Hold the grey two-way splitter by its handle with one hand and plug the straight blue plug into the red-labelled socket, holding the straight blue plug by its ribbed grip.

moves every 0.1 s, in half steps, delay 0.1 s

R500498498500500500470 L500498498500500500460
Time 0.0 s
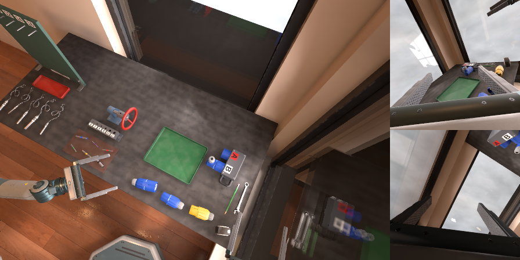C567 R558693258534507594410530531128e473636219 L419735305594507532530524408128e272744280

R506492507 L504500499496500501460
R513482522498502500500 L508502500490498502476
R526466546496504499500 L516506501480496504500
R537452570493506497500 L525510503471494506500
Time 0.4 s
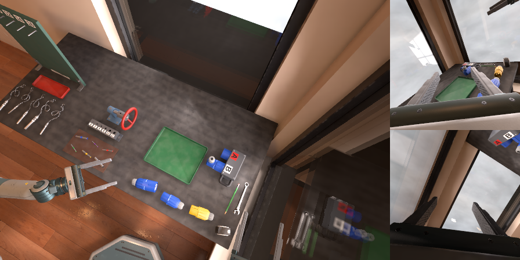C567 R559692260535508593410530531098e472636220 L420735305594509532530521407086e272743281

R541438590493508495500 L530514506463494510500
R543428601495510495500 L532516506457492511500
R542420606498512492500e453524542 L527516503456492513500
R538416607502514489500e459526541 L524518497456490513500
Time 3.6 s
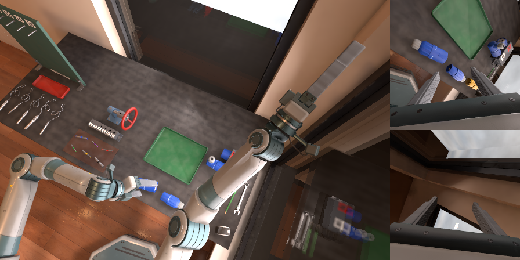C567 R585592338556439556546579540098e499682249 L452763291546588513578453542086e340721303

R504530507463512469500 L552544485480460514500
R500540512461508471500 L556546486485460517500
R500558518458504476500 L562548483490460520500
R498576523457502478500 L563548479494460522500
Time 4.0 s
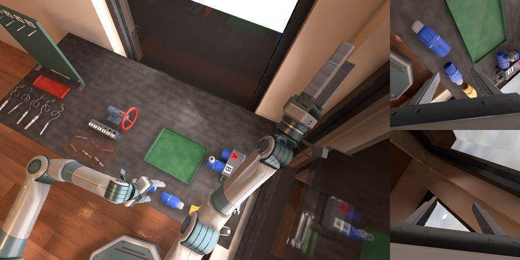C567 R587598340550443565562576520098e507689247 L461771289535593513569465564086e354723302

R493592528455498479500 L562546475498460523500
R492604530455496481500 L561542469503460524500
R489610529456494482500 L558536466507462523500
R486612523458492484500 L556530462511466522500
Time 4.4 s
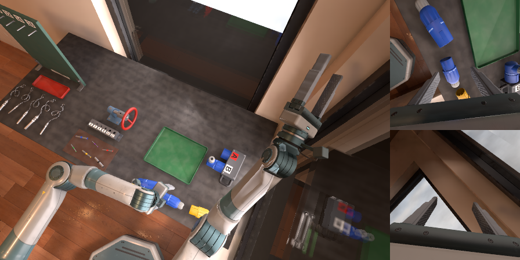C567 R587614345543456579570571501098e515700246 L472779285518597518556475579086e375722296

R486598519465490487500 L548522466510472518500
R487576515473492489500 L537516472509478513500
R489548508482494493500 L521510482506486507500
L508504490505492503500
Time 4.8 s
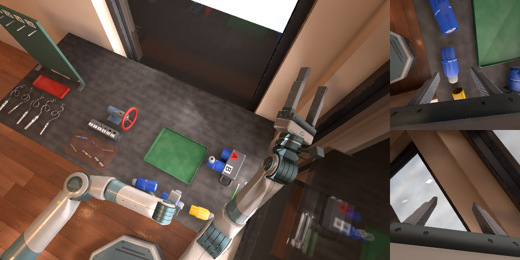C567 R586631348537470588576565490098e520710244 L481784280504597524545477586086e394721286

R492506500
hold
hold
hold
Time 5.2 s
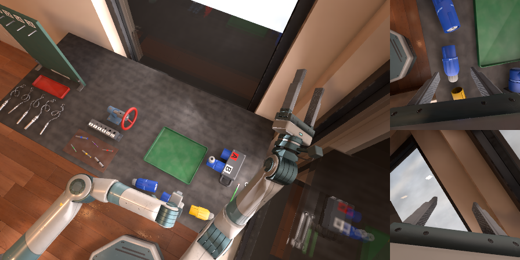C567 R586633349536472589576564489098e521711243 L481784279503597526543476587086e397721284

hold
hold
R493494495 L496496499
hold
R493494495
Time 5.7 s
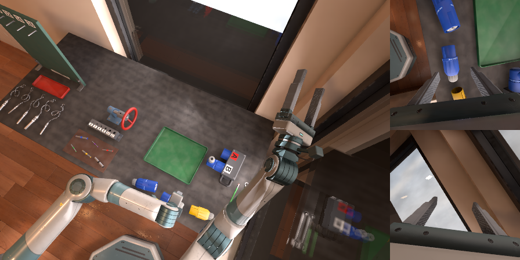C567 R586632349536472589576564489098e521711243 L481784279503597526543476587086e397721284

hold
hold
L498516502501500504500
L499534506504498509500
L498552513507496513500e527522480
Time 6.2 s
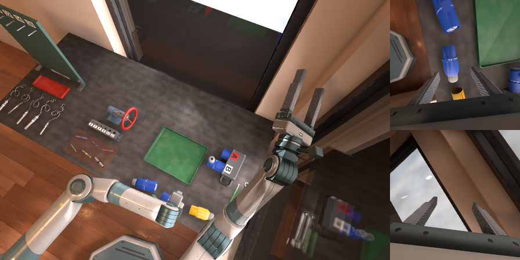C567 R585632349536472589576564489098e521711243 L481785279502597526543476587086e397721284

L499558515507496513500e532524477
L498554513507496513500e532522475
L498548511506498511500
L499530506506498507500
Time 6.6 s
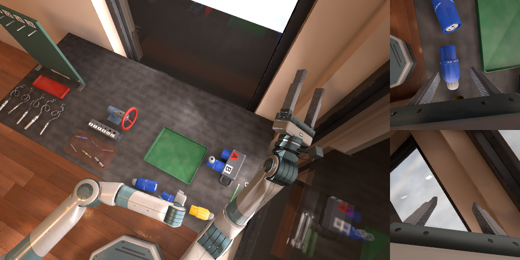C567 R586632349536472589576564489098e521711243 L482795282493595529543476587086e402725280

R493496497
hold
L498498498
L498498498500500500460
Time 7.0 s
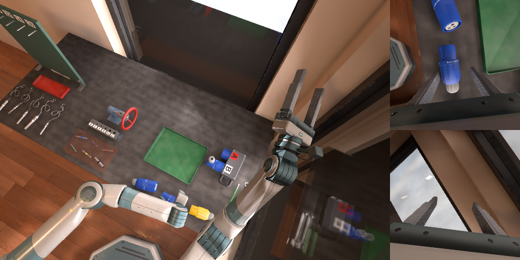C567 R585632349536472589576564489098e521711243 L482798283491595531543476587086e404727279

L498498498500500500460
L498498498500500500460
L498498498500500500460
L498498498500500500490
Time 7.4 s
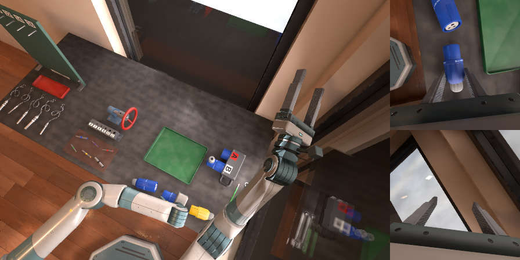C567 R585632349536472589576564489098e521711243 L482798283491595531543476587051e405727278

L498498498500500500490
L498498498500500500490
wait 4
R492514500495498497500 L496478499502494498500
R490534500489496496500 L496454499502484498500
R484564503480494494500 L494428501504474497500
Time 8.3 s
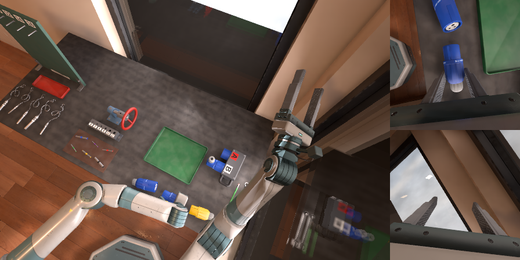C567 R585634349535473590577563489098e521711243 L482797283491595531541475588051e405726278

R480586504474490491500 L491414506504464499500
R477608507469488488500 L485426515506458499500
R473620506465486487500 L479446529505454497500
R470628502463484487500 L473470538507452494500e500478500
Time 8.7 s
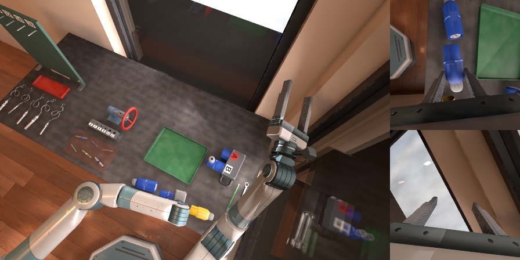C567 R582649350530485594581557484098e525719241 L480784284485594530522473594051e406720277

R465630499463484487500 L470482543507450494500e496468501
R464628493465484487500 L468486545507450494500e493476504
R463626489465484487500 L470486543505452495500e495486503
R463626487465484489500 L470488543505452495500e495496503
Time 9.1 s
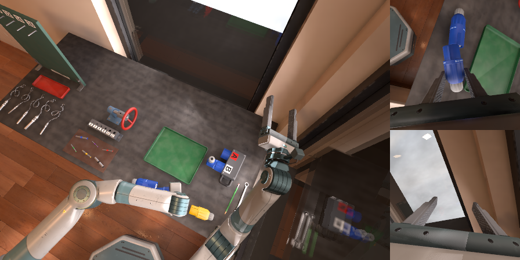C567 R577671350521504598586547480098e529729237 L476781292480594529493469595051e405715278

R460628486463484489500 L472490542505452495500
R460628482463486491500 L472490542507452493500
R461624477463488491500 L472490542507452493500
R460626475464490493500 L471490540507452493500
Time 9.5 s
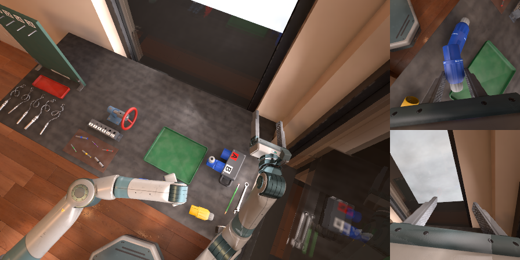C567 R571693348514523596590537478098e532738232 L471780299475594525466467588051e403715279

R462626473464490495500 L473492538505452493500
R463626471464492495500 L475492538504452491500
R463624469464494495500 L475494536504452491500
R463622467464498495500 L475494536504452491500
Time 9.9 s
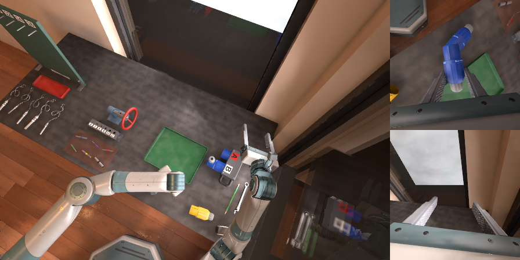C567 R565715343510542590593529476098e534746228 L467779306473594520441467574051e401715281

R464622462464500495500 L475494536504452489500
R465622460464502495500e505534476 L477494535504452489500
R467620456465504497500 L479494535506452489500
R468618453465506497500 L478496533506452489500
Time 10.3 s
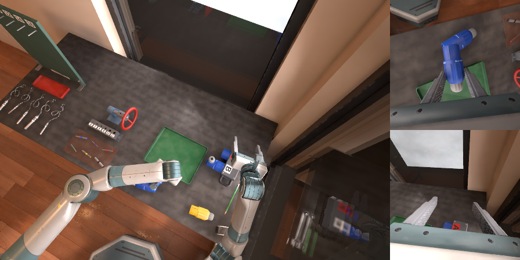C567 R560736337512559580593520471098e535754224 L464778312474595514421470553051e398716283

R469618449464508495500 L478496533506452489500
R469616447466512495500 L478496533503454487500e486500511
R470614445466514495500 L478494533503454487500
R474604444470514494500 L480494533504456489500
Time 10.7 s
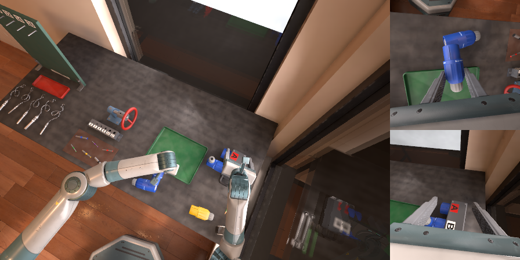C567 R555757329518573566592511462098e536760219 L460778318477597510407475528051e395717285

R477590448474512493500 L482494530504458489500
R481570457478510494500 L486496523502466491500
R485550468485508497500 L487496517503476493500
R492526481 L491498508502486498500
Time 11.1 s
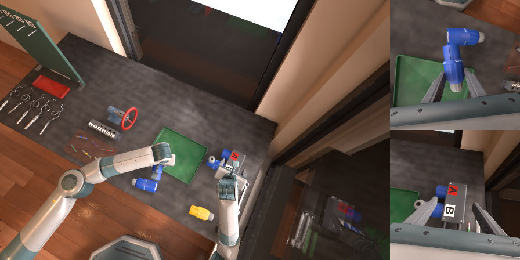C567 R552772321526581553589502455098e535766216 L458778324481598507402480505051e392716287

R494510491496502499500
hold
hold
L496496499
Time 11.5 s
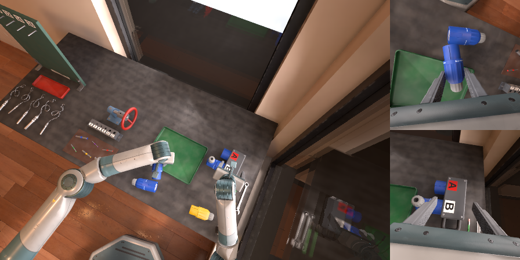C567 R551775319527582551589500453098e535768215 L458778324481598507402481501051e391717288

hold
hold
hold
R500498498 L495496497
hold
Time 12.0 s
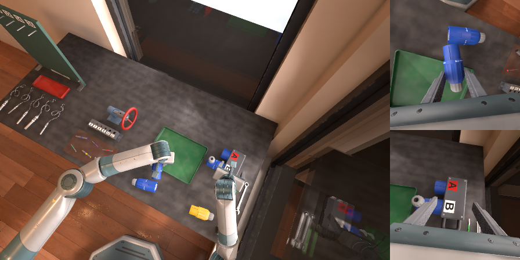C567 R551775319527582551589500454098e535767215 L457778325481598507402481501051e391717288

hold
R498496500
hold
hold
hold
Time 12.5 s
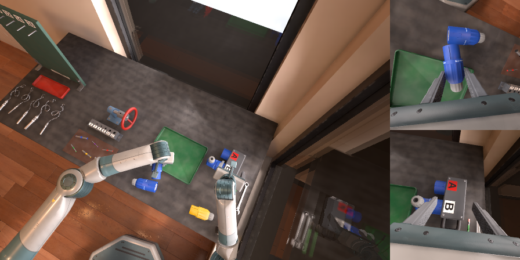C567 R551775320527582551589500454098e535767215 L457778325481598507402481501051e391717288

R501508506
R505522513
R510536520
R511544526
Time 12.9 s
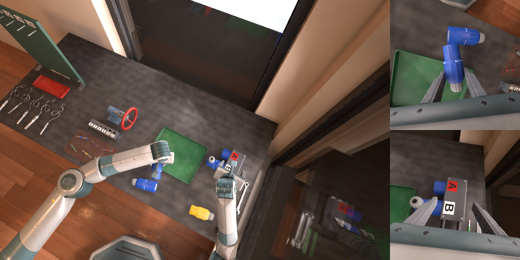C567 R552777321527582551589500454098e534768216 L457777324481598507402481501051e391717288

R512546530
R512546530
R511540526
R510532520
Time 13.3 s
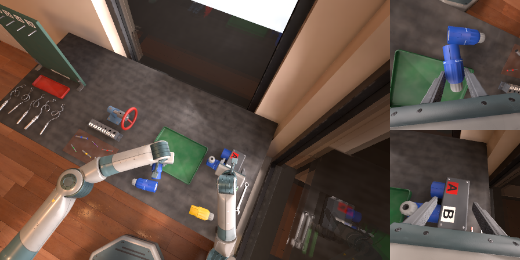C567 R555785326527582550589500454098e532770217 L457778325481598507402481501051e391717288

R504518511
hold
hold
hold
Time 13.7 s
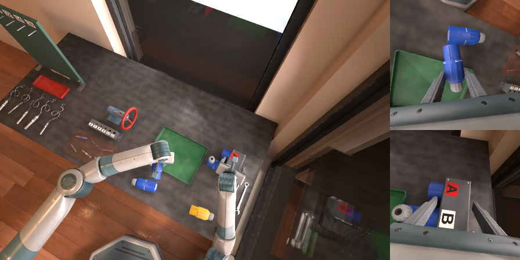C567 R556789328527582551589500454098e531771218 L457778324481598507402481501051e391717288

R498496498500500500460
R498498498500500500460
R498496498500500500460
R498496498500500500490
R498496498500500500490
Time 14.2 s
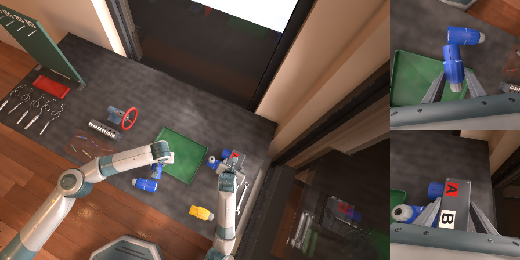C567 R556789328527582551589500454077e531771218 L457778324481598507402481501051e391717288

R498496498500500500490
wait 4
R498484498 L493498506499494496500
R498470498 L487498517501486494500
R496446499 L480498531500476490500
R488428500 L474498542501470485500
R462426502502496502500 L468498551501464484500
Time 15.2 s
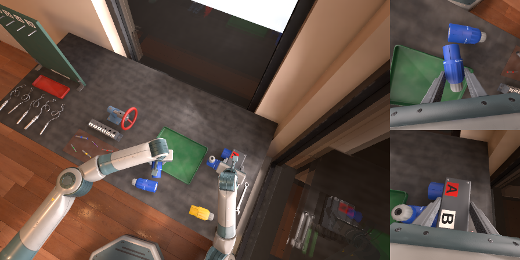C567 R556787329527582550589499454077e531769219 L456778327483598505402483494051e389717289

R436438507502494502500 L466498556503460483500
R413460512502490502500 L467498560503458483500
R401476514502488502500 L467498560502458481500
R395486513502488502500 L469498557502458481500
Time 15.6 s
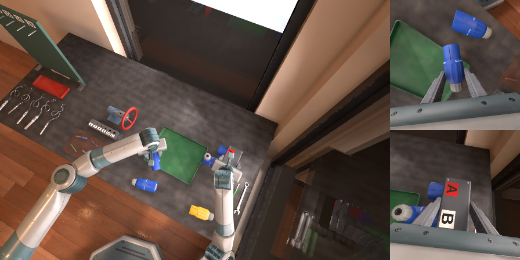C567 R548777330525582551590499456077e530766223 L451778337491600503404493472051e382718293

R394490511502488500500 L470498555502456481500e466504513
R393490514502486500500 L473498548502456481500
R393492514500486502500 L476498544502458481500
R393490514500486502500 L481498537502458481500
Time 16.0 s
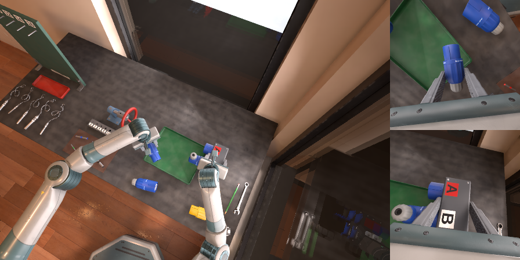C567 R530776332522582553593499463077e525769227 L447778347501600503414503449051e375719296

R393490514500486502500 L484500532502458481500
R393490514500488502500e466506531 L488500523502458481500
R395490513502488502500 L491498518502458481500
R396494511502488502500 L494498511502458481500
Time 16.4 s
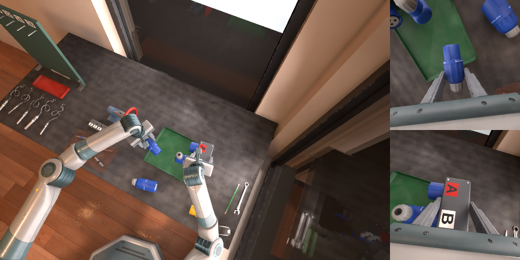C567 R513776335517582554595499470077e519771232 L444779353511599506430512429051e368721299

R402500510500488502500 L496498509500458482500
R422518508500490502500 L495498507500458482500e463512510
R446532505500492500500 L497498507500458482500
R472542502 L495498507501460484500
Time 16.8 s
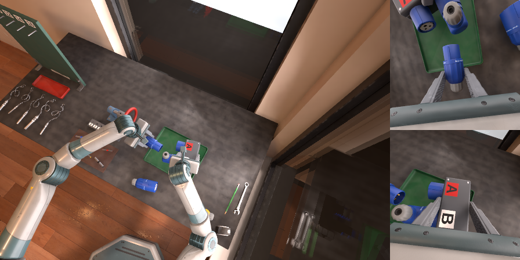C567 R497777337513582555597500477077e513772237 L444779355519598511452519415051e360723301

R485542499 L497498507501464485500
R493536497 L497496505502472487500
R495528497 L498496502500478490500
R497514496
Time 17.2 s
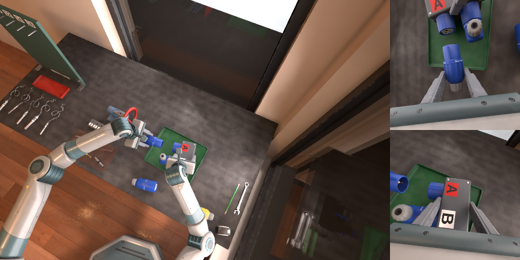C567 R493785338513582556598499479077e511777235 L444779357525596516473523406051e354725302

hold
R497496496500500502500
hold
hold
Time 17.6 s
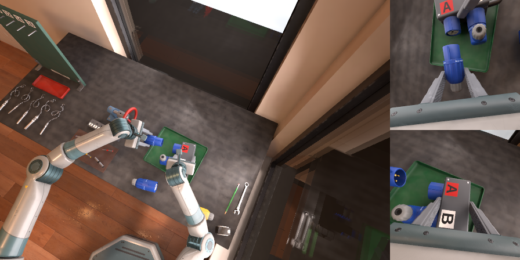C567 R493788338513582556598499479077e511779234 L444779357526595517479523405051e353726302

hold
hold
hold
L499496496
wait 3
R498498498500500500521 L499500496
R497494496 L503502495
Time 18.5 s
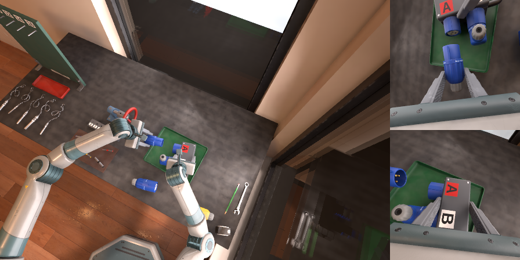C567 R493788338513582556598499479077e511779234 L444779357526595517479523405051e353726302

R495486487 L507506494
R495468475 L509508496
R491438457 L511510496
R488420441498500502495 L513510495
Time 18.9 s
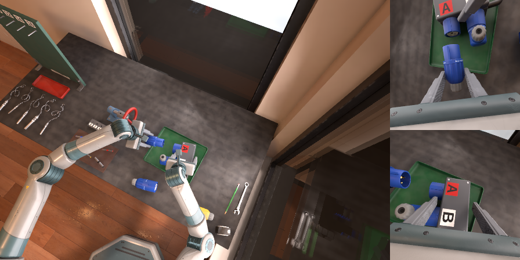C567 R493785336513582556598499479098e512778234 L445780357526595517479523405051e354726302

R491430436494498511500e532462496 L515512495502500500500
R500452441486494523487e544456487 L519514494
R510482449480492533500e556452476 L521516492
R516504458475490538488e561452469 L523518491
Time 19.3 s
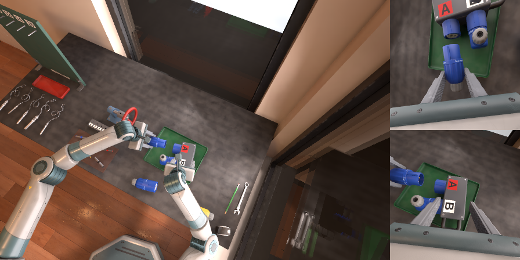C567 R491774327508584554598504480080e517773234 L448783356526595518479524405051e357728301

R519514462473488540500e562450465 L517520494
R517518464473488540487e558452464 L513522495
R517516464473490540500e552452465 L509524496
R517516464475490540488e537468472 L505522495
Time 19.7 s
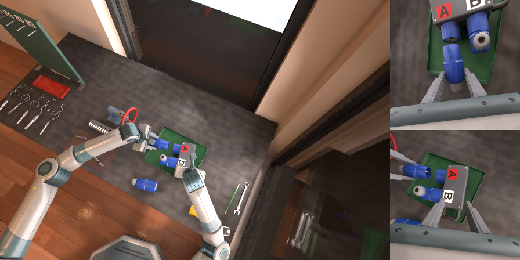C567 R495776320485590541596523484055e527765228 L451787355526595518479524405051e360729301

R520512465475490540500e521480483 L502520498
R518514466475490540490e512488489 L498518498
R516512468477490537500e507488496 L496516499
R514510471479490535495e507486496 L496512499
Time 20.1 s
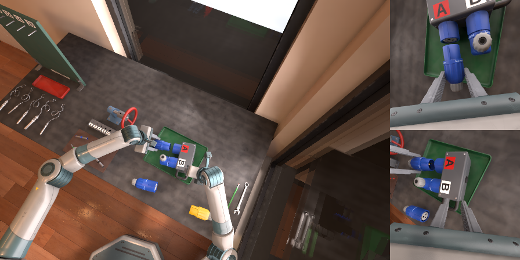C567 R498779315462589525589542484033e533760223 L453791355526595518479524405051e361732300

R511506475483492528500e506484501 L498508498
R509504482488496521500e505486503 L497506496
R504500489492498512500e501490504
R501500494
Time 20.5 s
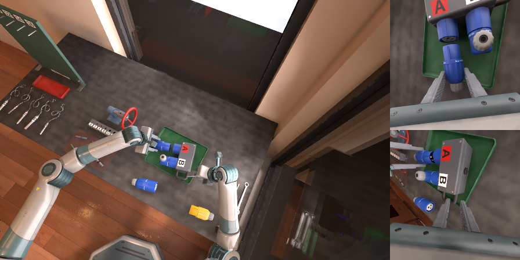C567 R501781311446583514581556483028e534758222 L453793355526595518479524405051e361733300

L498498498
hold
hold
hold
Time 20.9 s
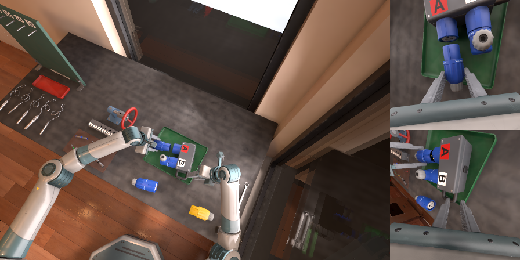C567 R501781310443582512580558482028e534757222 L452794355526595518479524405051e361733300

R490508500
R482520504 L500496498
R475532507 L502498500
R473536509
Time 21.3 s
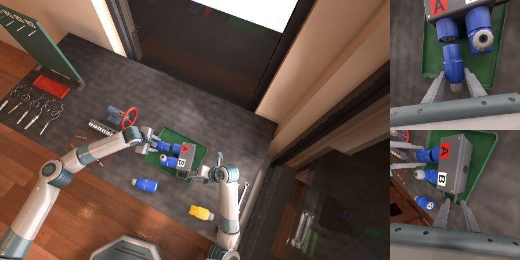C567 R499784311444582512580558482028e534758222 L453794355526595518479524405051e361733300

R473536509 L502498500
R473536508
R473534506 L502496498500498498500
R475532505 L502498498
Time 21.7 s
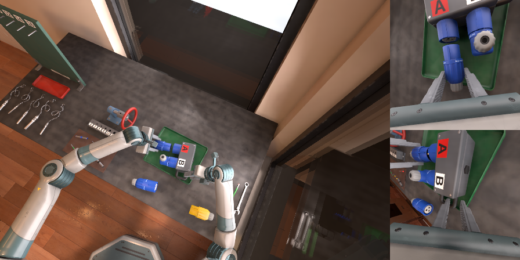C567 R495790312444582512580558482028e532762223 L453794355526595518479524405051e362733300

R476528505 L504498499
R478524504
R484518501
R492506500500500500472 L502496498
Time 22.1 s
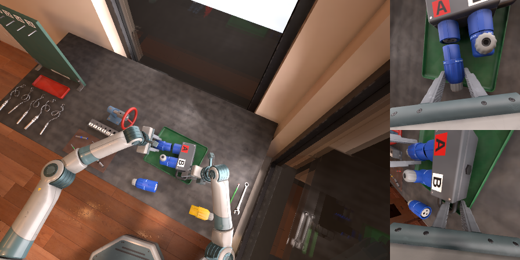C567 R492795313444582512580558482028e530765224 L454794355527595518480524405051e362734300

hold
L502496498
R498498498
R498498498502500498500
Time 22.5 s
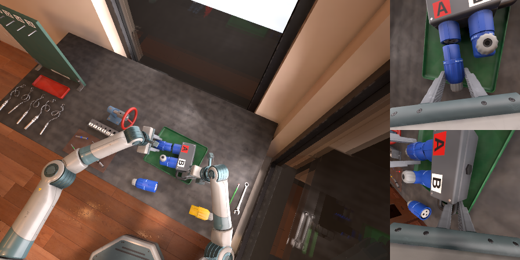C567 R491796313443582512580558482015e530765224 L455794355527595518480524405051e363733300

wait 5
L496498499
hold
hold
hold
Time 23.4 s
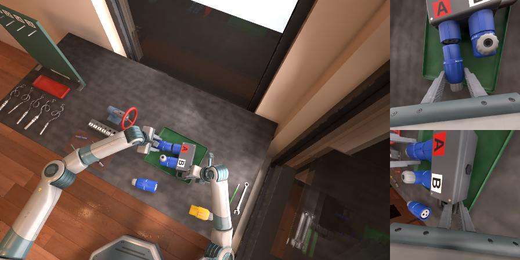C567 R491796313444582512580557482015e530765224 L455794356527595518480524405051e363734300

L499498496500502498500
L505500493
L511500492
L519498492
L521496494
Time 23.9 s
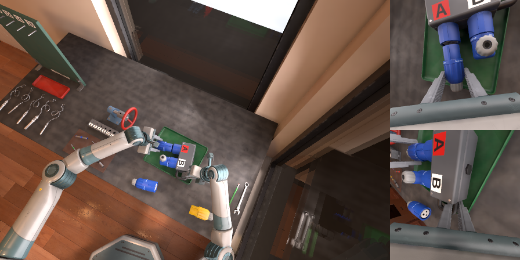C567 R491796313444582512580557482015e530765224 L456795355527595517479523405051e364734299

R498498498502498500500 L523496493502500498500
R493498497502490500500 L521496492
R491498496502480500500 L519496492
R489498496502474502500 L513496495
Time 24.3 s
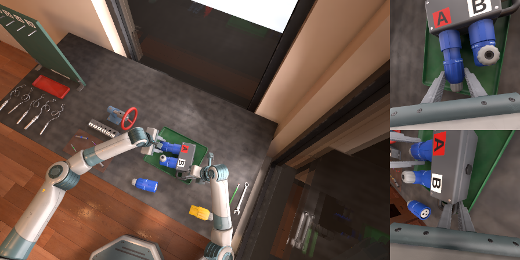C567 R491796313444582511580557483015e530765224 L460795354528594517479524405051e367734298

R487498495502470502500 L513496495
R487498495502470502500 L517496494499500496500
R485496495502474502500 L519498494
R485496495502478502500 L519498492
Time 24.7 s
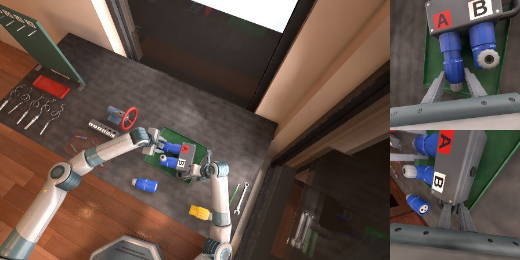C567 R491796313443582505581558492017e528764227 L461795354528595517479524405051e369734298

R483498495502480502500 L517496492501498496500
L512496489501490496500
R482498493 L510496488501484496500
L511498494500496492500
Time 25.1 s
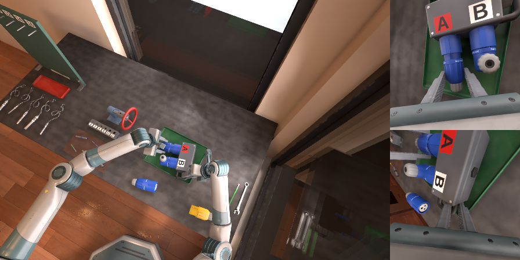C567 R491796313443582504582558495017e527763228 L463795353528594518481524405051e371734297

L513500503500514490500e508506498
L513494505499516496500
L512490500503510505500
L510490490503492505500
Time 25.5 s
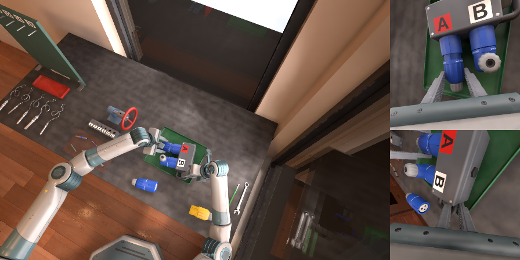C567 R491796313443582504582557494017e528763228 L463795354530594517477524406051e370734297

L509494482500480498500
L510500490498492488500
L512502500497510486500
L513496503499516494500
